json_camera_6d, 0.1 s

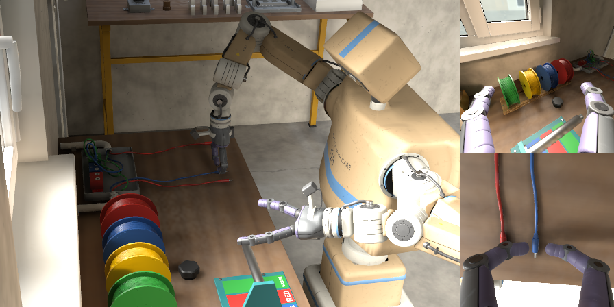R -34 45 2118, -4 87 49, -26 -48 84, 21, tips 0 -19 130, 0 19 130. L 50 139 1479, -94 2 34, 30 -45 84, 126, tips 0 75 146, 0 -74 147. Base. Camera 1090, 4 -87 -49
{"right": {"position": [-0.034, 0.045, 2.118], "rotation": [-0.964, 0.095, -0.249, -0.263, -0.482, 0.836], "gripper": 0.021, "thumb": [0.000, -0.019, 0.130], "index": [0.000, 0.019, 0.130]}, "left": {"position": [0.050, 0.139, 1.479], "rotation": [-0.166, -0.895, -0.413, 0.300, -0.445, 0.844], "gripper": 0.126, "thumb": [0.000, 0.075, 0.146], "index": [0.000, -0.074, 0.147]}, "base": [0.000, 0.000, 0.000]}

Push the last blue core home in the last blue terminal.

{"right": {"position": [-0.035, 0.056, 2.125], "rotation": [-0.964, 0.093, -0.250, -0.263, -0.482, 0.836], "gripper": 0.012, "thumb": [0.000, -0.014, 0.128], "index": [0.000, 0.011, 0.127]}, "left": {"position": [0.050, 0.139, 1.479], "rotation": [-0.167, -0.895, -0.413, 0.300, -0.445, 0.844], "gripper": 0.126, "thumb": [0.000, 0.075, 0.146], "index": [0.000, -0.074, 0.147]}, "base": [0.000, 0.000, 0.000]}
